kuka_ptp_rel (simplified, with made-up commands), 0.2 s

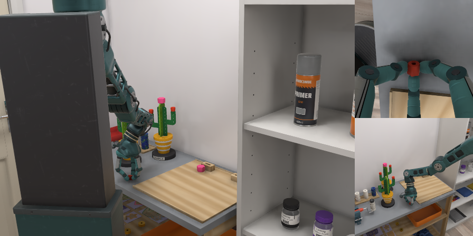R joints 5 37 29 30 -92 51, 496 13 17, -3 -5 -100, 49 -87 3, 14, tips 0 -18 152, 15 9 152, -10 5 149. Torso joints 804. Base. Camera -955 -390 724, 94 14 -30, 13 -99 -3

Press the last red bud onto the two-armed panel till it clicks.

PTP_REL {A1 0.00, A2 -0.05, A3 0.12, A4 0.00, A5 -0.05, A6 0.03}
GRIP(0.0)
